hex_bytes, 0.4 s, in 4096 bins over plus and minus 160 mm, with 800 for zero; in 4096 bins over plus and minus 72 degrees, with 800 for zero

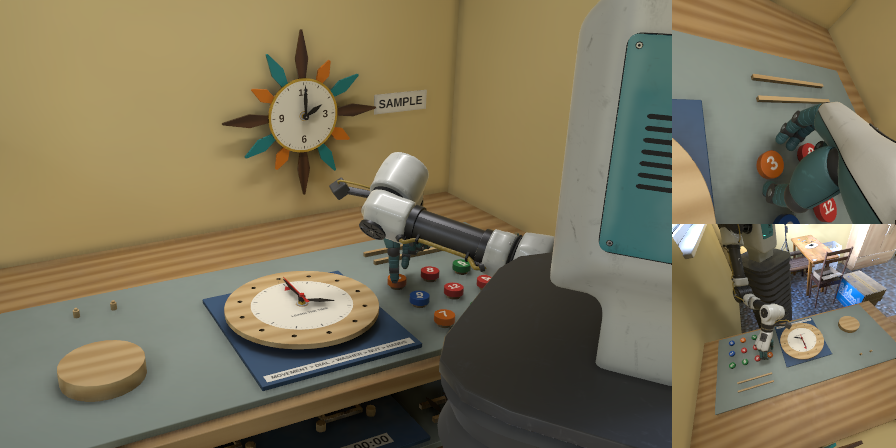R 108 539 1152, 0 100 0, 24 0 97, 45, tips 15 17 125, 24 77 125, 6 77 125, -10 40 66, -21 39 59. Base. Camera 590, 0 37 93, 100 0 0

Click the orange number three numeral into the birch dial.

80780D8AE7EF7FA80DBC48058897EF7FB7AB7F68007A77F58018007E78058007EA800800800
